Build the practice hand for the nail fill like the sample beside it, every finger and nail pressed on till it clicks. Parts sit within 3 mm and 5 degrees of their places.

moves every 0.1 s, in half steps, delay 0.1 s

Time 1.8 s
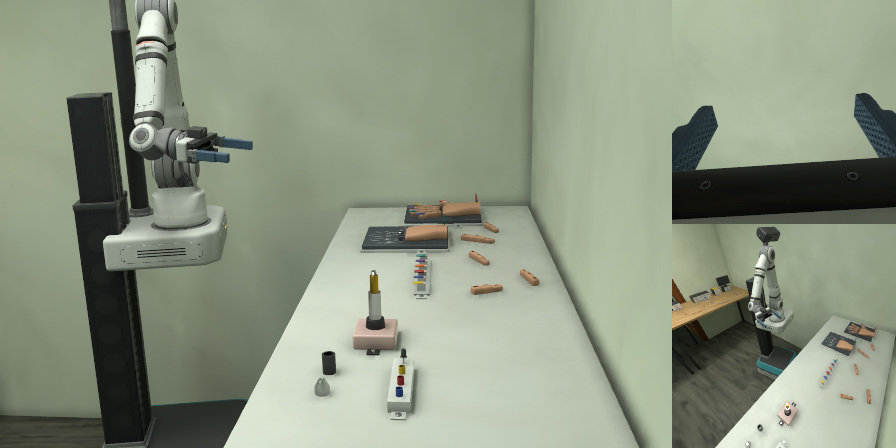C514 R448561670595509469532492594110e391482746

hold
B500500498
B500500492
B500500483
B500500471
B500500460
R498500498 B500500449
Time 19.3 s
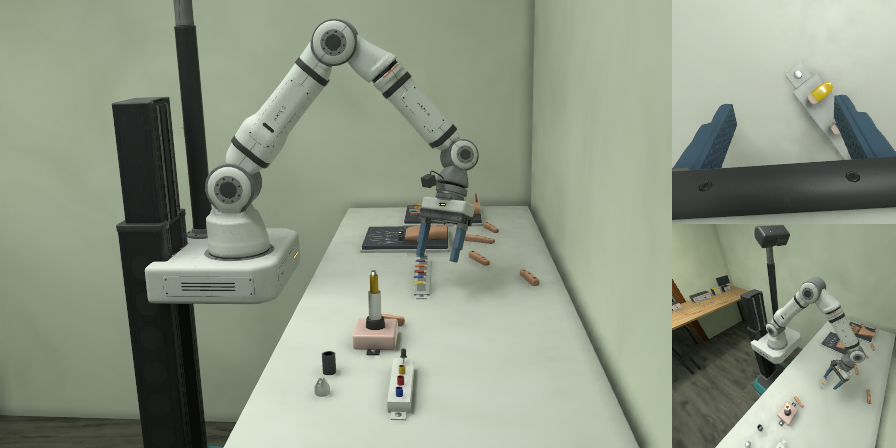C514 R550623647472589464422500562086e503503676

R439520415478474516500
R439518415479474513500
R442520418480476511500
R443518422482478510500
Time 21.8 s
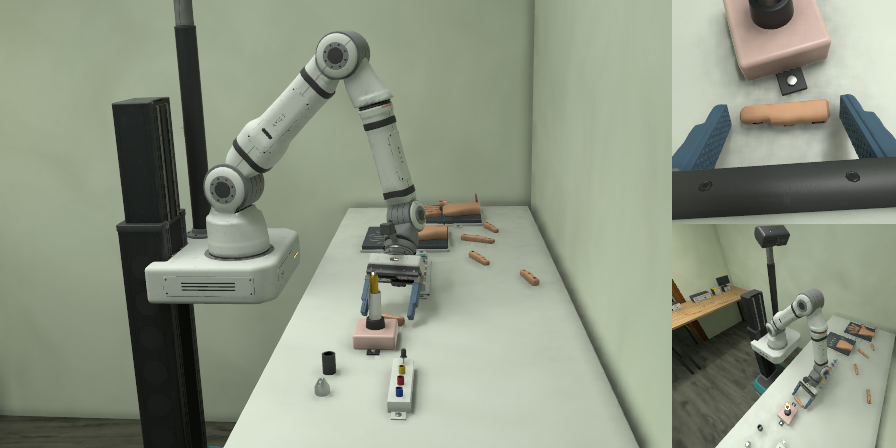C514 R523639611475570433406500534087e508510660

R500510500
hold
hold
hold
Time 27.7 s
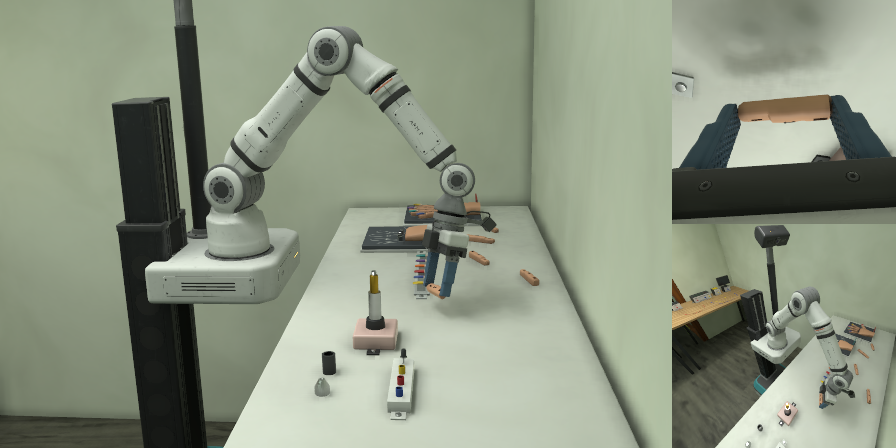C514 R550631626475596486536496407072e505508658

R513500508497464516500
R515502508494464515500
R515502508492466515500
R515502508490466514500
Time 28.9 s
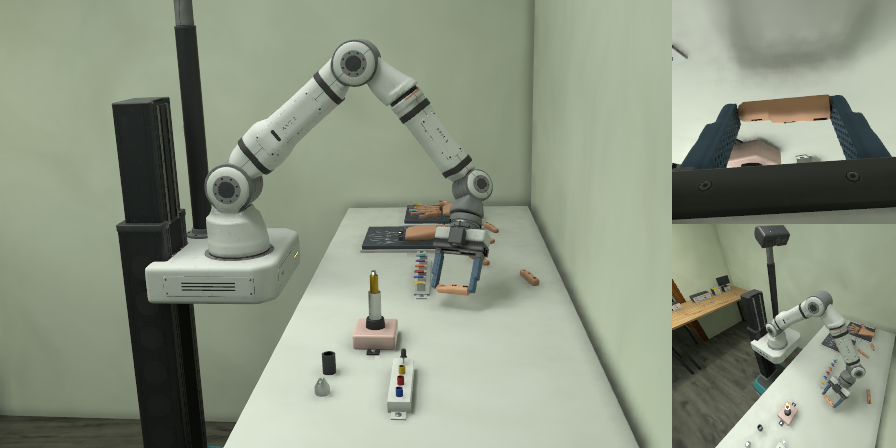C514 R560633631475580446591500458072e515515673

R518504509487472506500
R516506510489476504500
R513508508490480503500
R513508506492484502500
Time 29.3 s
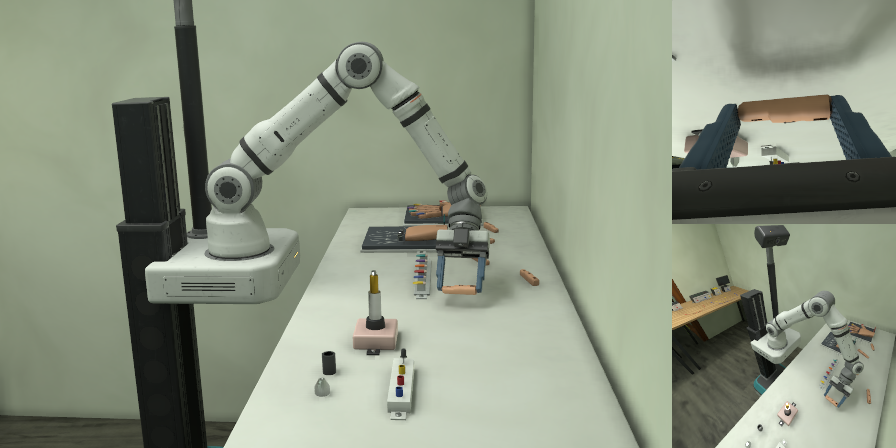C514 R563634633484574435597500476072e517516677

R510506505494486502500
R508504506496490499500
R506504504496494499500
hold
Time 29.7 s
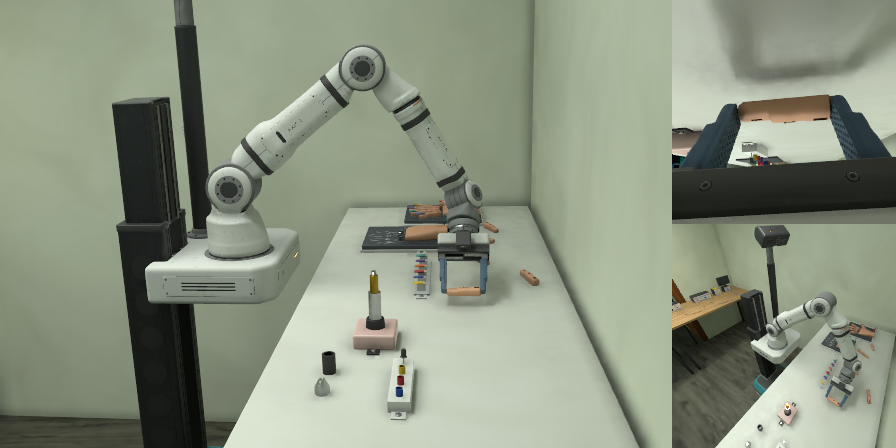C514 R565636634489572431599500485072e518518678

R503502501
R502500499500498500500
hold
R500500500
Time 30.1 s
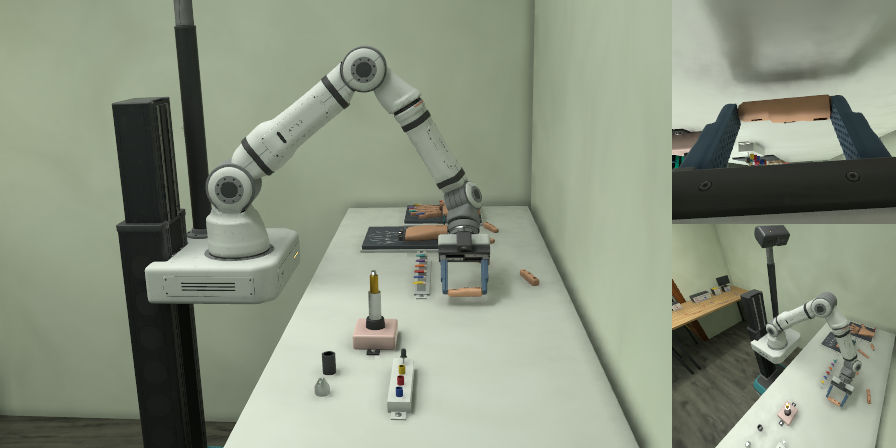C514 R566636634490571430599500486072e518518679

hold
hold
hold
R499508498
R499516498
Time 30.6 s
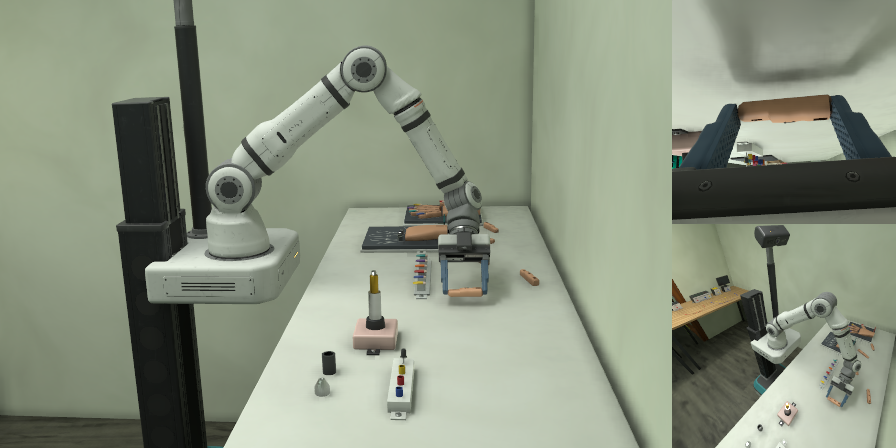C514 R566636634490571430599500486072e519518679

R500518500
R500516500
R500512500
R500508500500500500516
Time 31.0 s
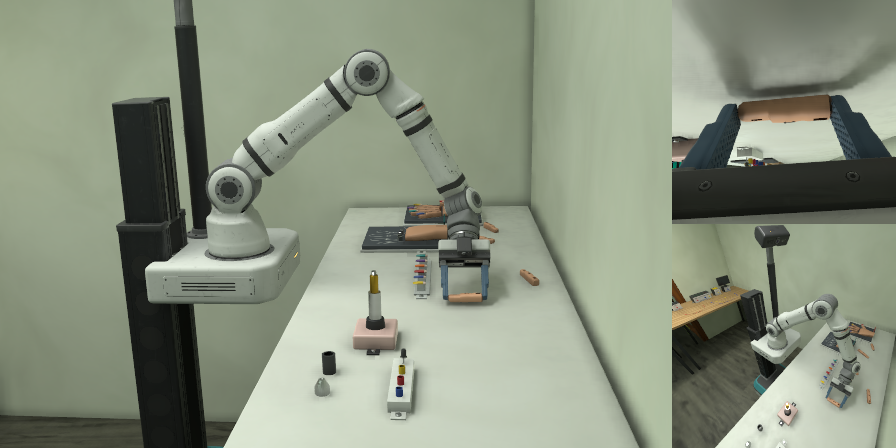C514 R566640634490571430599500486072e521521678

R500504500
hold
hold
hold
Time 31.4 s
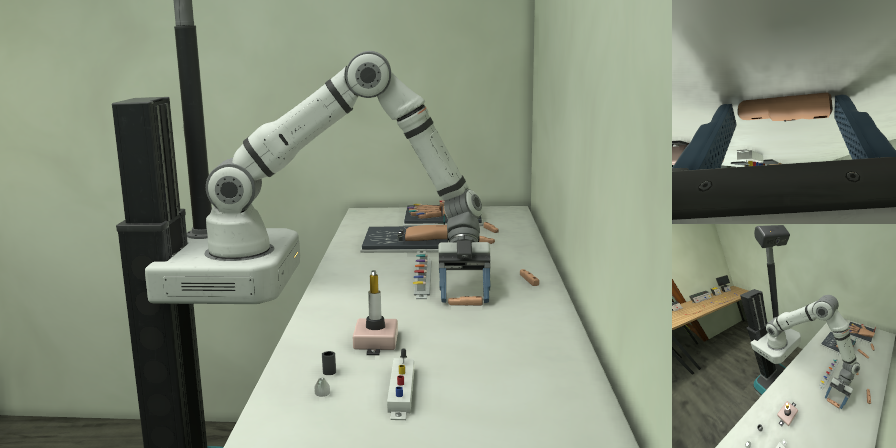C514 R566641634490571430599500486087e521521678

hold
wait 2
R498480501
R498462501500502500500
R500462500504506499500
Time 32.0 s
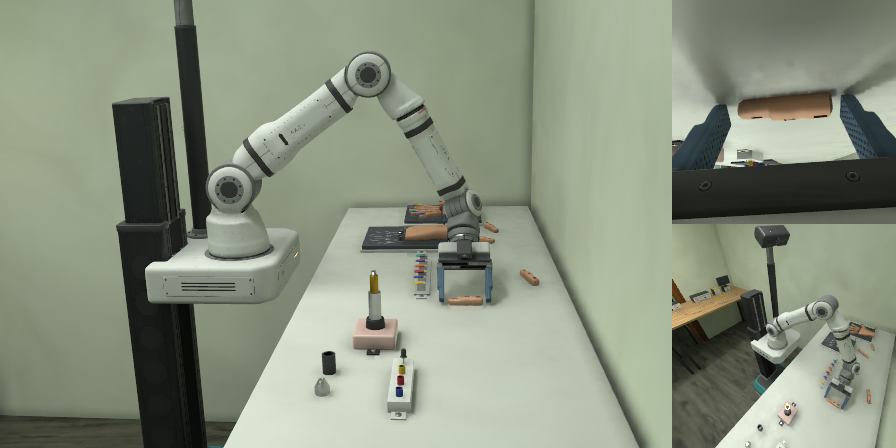C514 R566640634490571430599500486088e520520678

R500478500508508498460
R500490500514512498460
R500492500516516497460
R500494500520518496460
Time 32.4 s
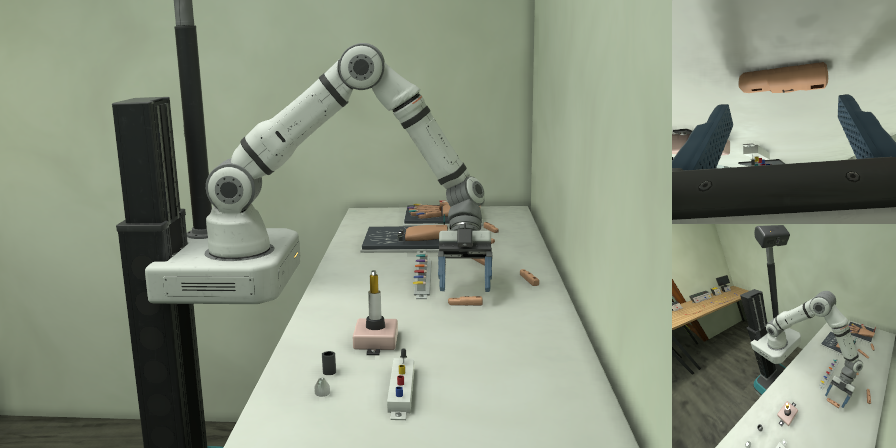C514 R566634634486576436598500479075e516516676

R500496500521520493464
R498494501525524492500
R498494501527526491500
R499494498528526489500
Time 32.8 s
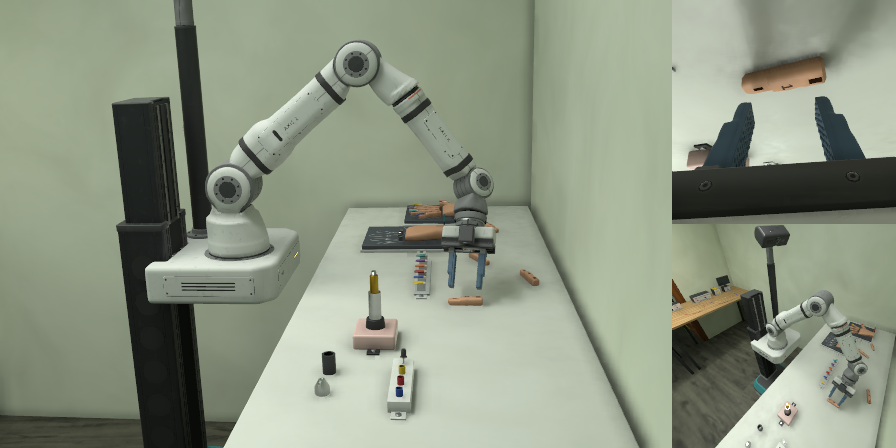C514 R566633634481585451593500464039e514514672

R499494498527526487500
R498494501525526486500
R498494501524526484500
R500496500524528482500
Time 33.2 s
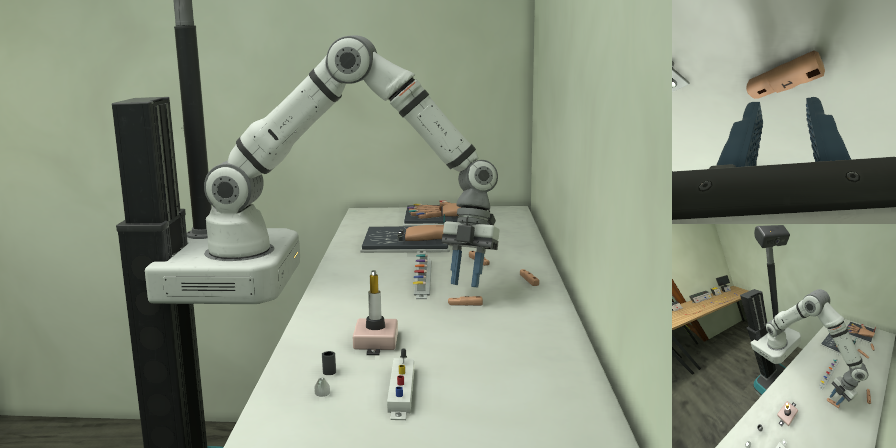C514 R566632634482593469586500449035e511512667

R498496501521528481500
R498496501517528480500
R498494501512530479500
R498494501505530477500
